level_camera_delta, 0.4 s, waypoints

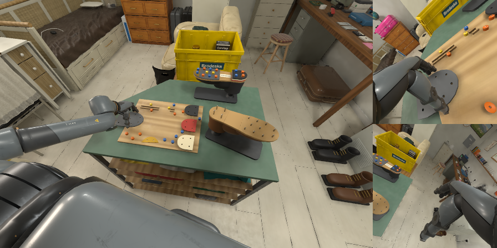R 477 83 229, 0 100 0, 36 0 93, 96, tips 17 -13 122, 29 106 123, 6 107 125, -18 107 121. L -294 591 496, 0 100 2, -15 2 -99, 93, tips 17 8 123, 28 -100 126, 6 -102 124, -18 -103 121. Base. Head 21 53. Camera 1365, 0 79 61, 100 0 0

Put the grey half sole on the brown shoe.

R501500501 L470475505500499501503t500511495i502486494m500489497r499489497 B500500500
